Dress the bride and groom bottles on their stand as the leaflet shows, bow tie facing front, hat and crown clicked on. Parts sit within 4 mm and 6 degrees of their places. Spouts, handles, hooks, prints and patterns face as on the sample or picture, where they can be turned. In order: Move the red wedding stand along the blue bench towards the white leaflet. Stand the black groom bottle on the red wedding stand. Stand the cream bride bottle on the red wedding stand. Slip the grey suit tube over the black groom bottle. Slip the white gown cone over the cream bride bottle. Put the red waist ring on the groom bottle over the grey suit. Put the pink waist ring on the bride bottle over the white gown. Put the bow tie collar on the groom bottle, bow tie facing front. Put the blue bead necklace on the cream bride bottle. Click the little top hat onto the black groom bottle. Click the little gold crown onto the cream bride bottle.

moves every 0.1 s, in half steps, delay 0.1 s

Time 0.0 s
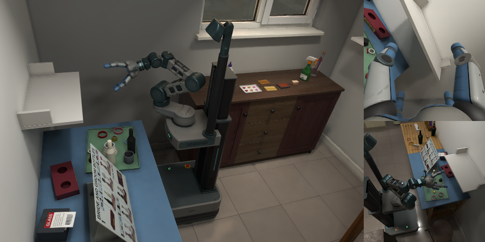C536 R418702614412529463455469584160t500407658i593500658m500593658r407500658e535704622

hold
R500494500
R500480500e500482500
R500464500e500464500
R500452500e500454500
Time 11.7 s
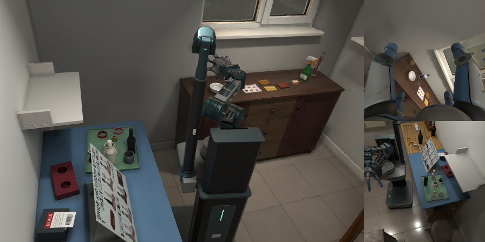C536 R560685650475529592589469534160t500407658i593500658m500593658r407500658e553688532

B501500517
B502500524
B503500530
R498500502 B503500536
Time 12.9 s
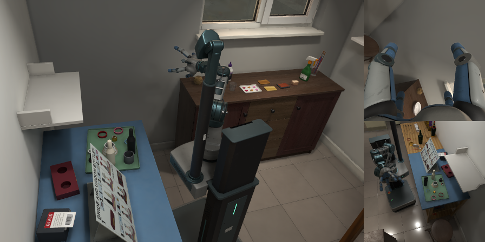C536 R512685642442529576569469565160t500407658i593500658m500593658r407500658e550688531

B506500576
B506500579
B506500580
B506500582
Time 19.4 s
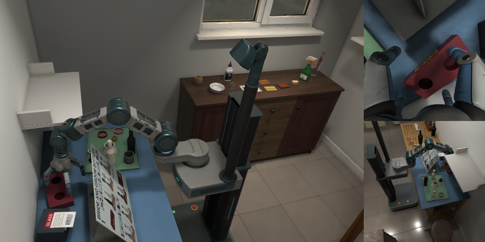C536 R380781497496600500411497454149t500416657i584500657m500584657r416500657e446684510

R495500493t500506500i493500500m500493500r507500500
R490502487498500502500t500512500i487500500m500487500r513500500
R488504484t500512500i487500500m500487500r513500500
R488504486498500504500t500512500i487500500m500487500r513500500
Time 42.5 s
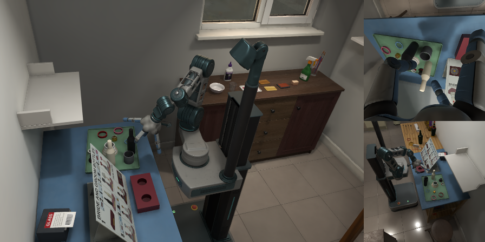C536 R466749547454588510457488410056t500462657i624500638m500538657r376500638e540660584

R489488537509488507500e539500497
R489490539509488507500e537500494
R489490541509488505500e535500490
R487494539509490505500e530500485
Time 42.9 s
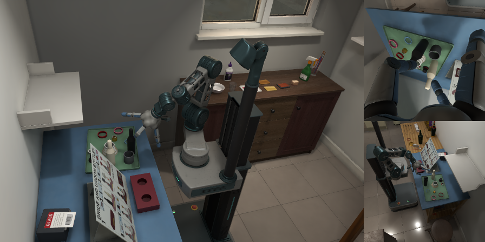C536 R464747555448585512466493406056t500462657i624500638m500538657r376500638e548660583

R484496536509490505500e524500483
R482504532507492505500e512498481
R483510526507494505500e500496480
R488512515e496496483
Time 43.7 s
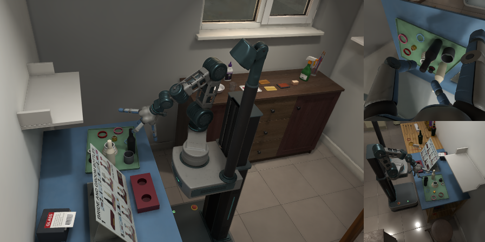C536 R459747565443581514476500403056t500462657i624500638m500538657r376500638e553659578

hold
R490512501t500505500m500495500
R479526504e471492472
R473536505t500505500m500495500e462492463
R475536505t500505500m500495500e460496467
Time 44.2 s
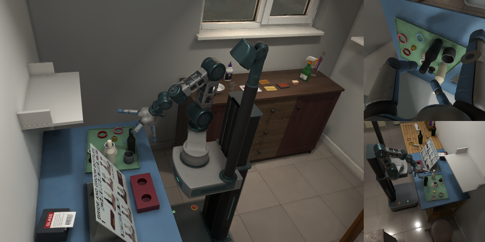C536 R456750566443581514476500403049t500466657i624500638m500534657r376500638e550658575

R477532505t500505500m500495500e463500473
R481526506t500505500m500495500e470502478
R490518503t500505500m500495500
R494510501t500505500m500495500
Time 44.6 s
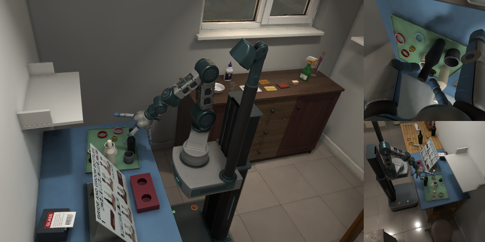C536 R452757567443581515475500403038t500472657i624500638m500529657r376500638e542658569

Rt500505500m500495500
Rt500505500m500495500
Rt500505500m500495500
Rt500505500m500495500
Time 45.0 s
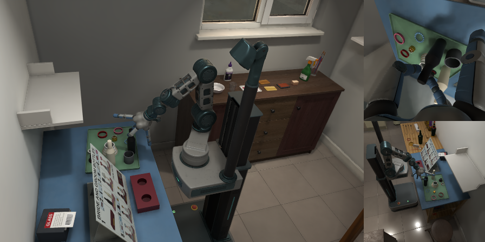C536 R451758567443581514476500403026t500478657i624500638m500523657r376500638e540658569

Rt500505500m500495500
Rt500501499m500499499
Rt500505497i499500501m500492496r501500501
Rt500509495i495500504m500485492r505500504
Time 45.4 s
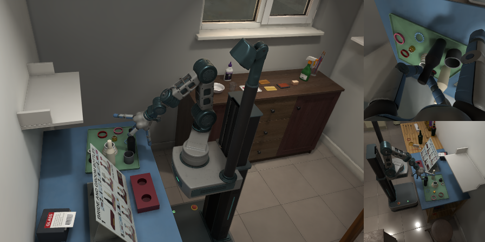C536 R451758567443581514476500403020t500482658i624500638m500520658r376500638e540658569

R500496500t500511494i493500506m500482490r507500506
R500482500i493500506r507500506
R500462498500496498500i493500505m500483491r507500505
R503438488500486496500i493500505r507500505
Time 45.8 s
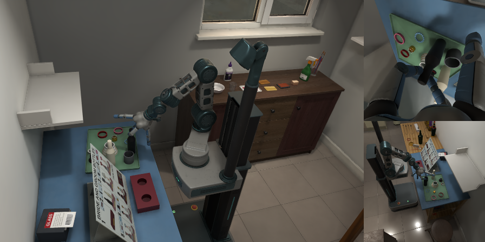C536 R451757567443581514476500403017t500483656i618500643m500519657r382500643e541658569

R509420475501476492500i493500505r507500505
R516420454501468488500i493500505r507500505
R522432432501462488500i493500505r507500505
R528452415501454488500i494500504r507500504e521504513
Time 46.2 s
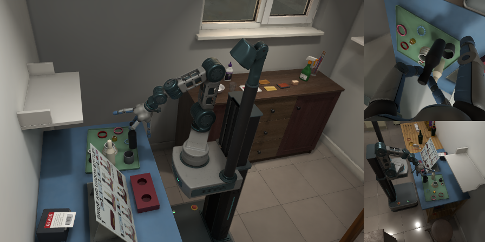C536 R453743562446584506491502400017t500483656i610500650m500519657r390500649e551658573

R531468407501450488500i497500502r503500502e509502509
R534480403499448490500i500500499e497502510
R532490401499446492500i501500499r502500501e489502511
R532498401497444494500i499500500r501500500e481500508
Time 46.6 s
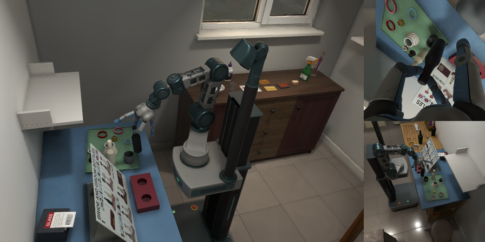C536 R460735542453588490525502403017t500483656i605500653m500519657r395500653e554659576

R534504399495442495500i495500502e475500503
R534508401494444497500r501500501e470498500
R534512401492444501500i495500503r504500502e464498496
R532516401492446503500i496500502r503500501e459496493
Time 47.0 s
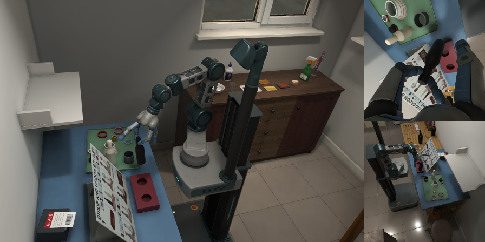C536 R467735521464589471562499421017t500483656i601500654m500519657r397500653e549659577

R534522403489448505500r499500499e453498488
R534526405489450505500r501500500e450498484
R533528407489454507500r503500501e444498477
R531530411489462507500
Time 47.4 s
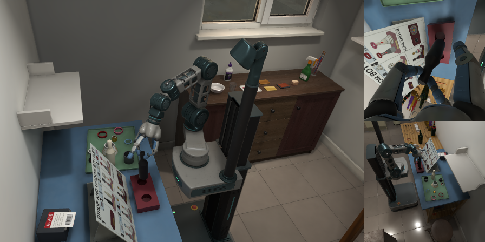C536 R474740500476586454587498450017t500483656i597500656m500519657r399500654e539658575

R528532419489468507500
R519532442493478505500e450502478
R512526465496486503500
R504516484
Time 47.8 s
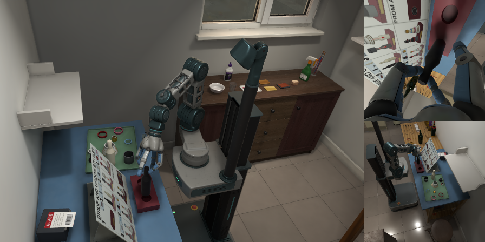C536 R480746484484582444596500472017t500483656i597500656m500519657r402500656e528658570

R502504496498498500500
hold
hold
R500500500
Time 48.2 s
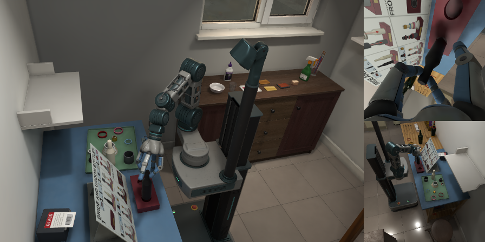C536 R481748482486581443597500475017t500483656i597500656m500519657r402500656e526658569

R498504500
R498508500500500498500
R498510500
R498510500
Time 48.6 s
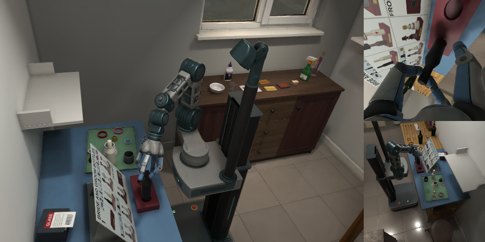C536 R480749482486581443597499475017t500483656i597500656m500519657r402500656e525658568

R500510500
R500510500
R500510500
R500510500
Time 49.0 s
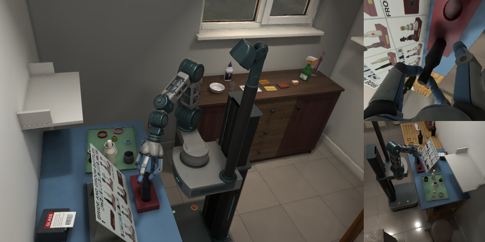C536 R480751482486581443597499475017t500483656i597500656m500519657r402500656e524658567

R500510502
R500510500
R500510500
R500510500
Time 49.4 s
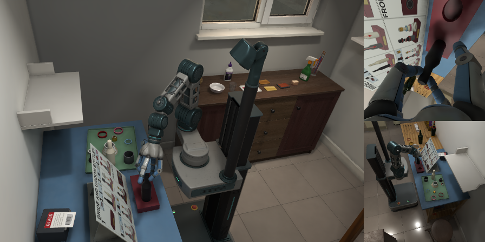C536 R480754482486581443597499475017t500483656i597500656m500519657r402500656e523658566

R500510500
R500510500
R500510502
R500510502
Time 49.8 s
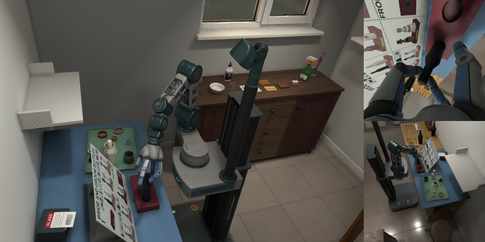C536 R480756481486581443597499475017t500483656i597500656m500519657r402500656e521658564

R500508500
R500508500
hold
R500498500
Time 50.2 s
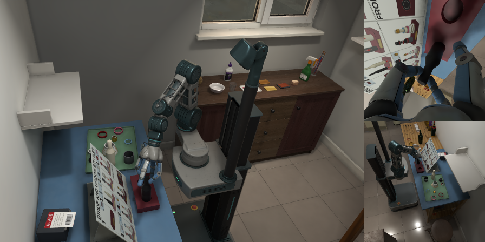C536 R480758481486581443597499475017t500483656i597500656m500519657r402500656e520658563

R500498500
hold
hold
hold
Rt500510496m500482491
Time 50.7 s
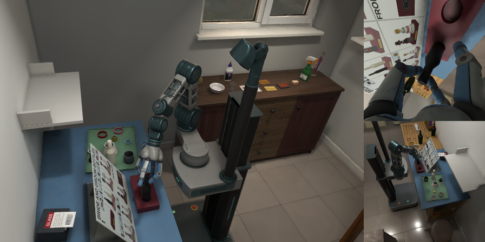C536 R480758482486581443597499475017t500483656i597500656m500519657r402500656e520658563

R500500500t500508497m500485493
Rt500503499m500494498
Rt500499500m500501500
Rt500497500m500503500
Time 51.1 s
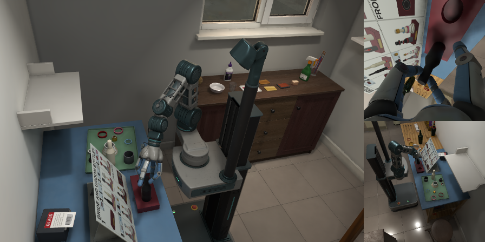C536 R480758481486581443597499475018t500482657i597500656m500519657r402500656e520658563

Rt500495499m500505499
Rt500488500i512500493m500512500r488500494
Ri518500490m500510500r482500489
Ri518500489r483500489
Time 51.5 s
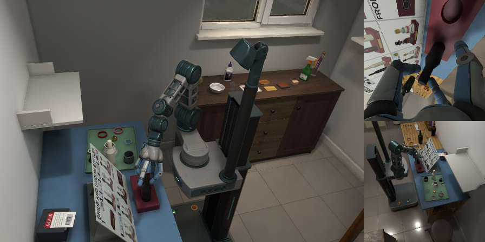C536 R480758482486581443597499475036t500473657i603500653m500528657r397500653e520658563

Ri515500489m500502500r486500490
Ri510500492r491500493
Ri507500494r493500494
Rr495500496
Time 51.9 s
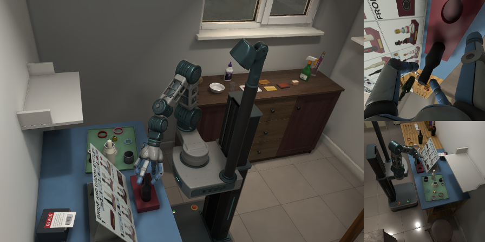C536 R480758482486581443597499475044t500469657i621500641m500531657r380500641e520658563

Ri502500498
hold
hold
R503484512t500493500m500507500
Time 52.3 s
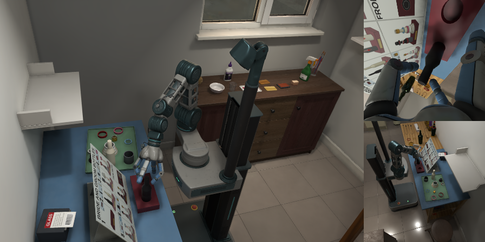C536 R480758482486581443597499475044t500469657i624500638m500531657r376500638e520658563

R505466527
R505448543500504500500m500505500
R499440556500508500500
R479448574502514498500
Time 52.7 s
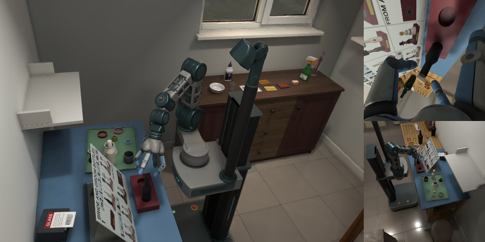C536 R481750488485581443596499473056t500462657i624500638m500538657r376500638e527658570

R461460588502520498500
R445474592502526500500
R438482593502530500500
R435490591502532500500
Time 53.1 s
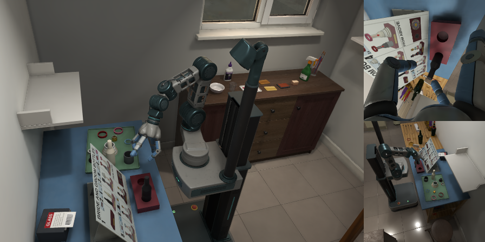C536 R472742507476581447591499458057t500462657i624500638m500538657r376500638e540658576

R433494591502534500500
R429498588500534502500
R427502586500534502500
R425506584500532504500
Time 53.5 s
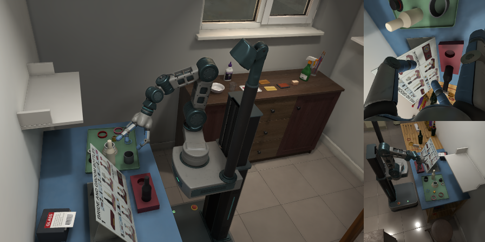C536 R457741526464581454578499438057t500462657i624500638m500538657r376500638e543658573

R424510579500530504500
R425518574498528504500
R426524562498524504500
R443526539498516504500
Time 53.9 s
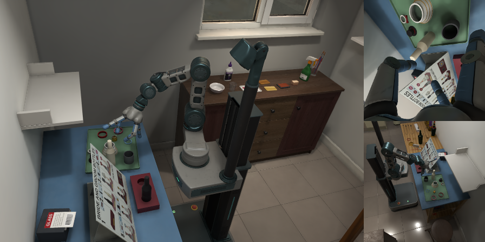C536 R441743542454580461563499423057t500462657i624500638m500538657r376500638e535658572

R462526516500510502500
R482516502
hold
hold
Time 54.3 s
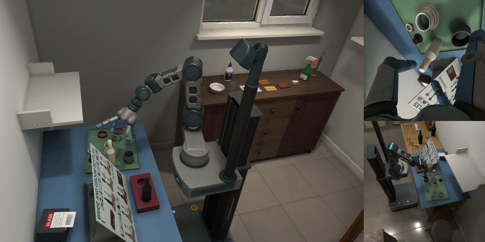C536 R434748546451579464559500419057t500462657i624500638m500538657r376500638e526658573

hold
R491512493t500504500m500496500
R481526488
R476536483t500504500m500496500
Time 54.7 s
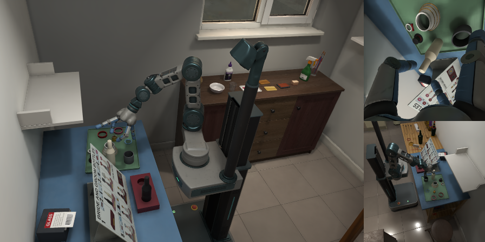C536 R433749545450579464559500419053t500464657i624500638m500536657r376500638e525658573

R478536483t500504500m500496500e462512499
R482532486t500504500m500496500
R487524488t500504500m500496500
R489516493t500504500m500496500
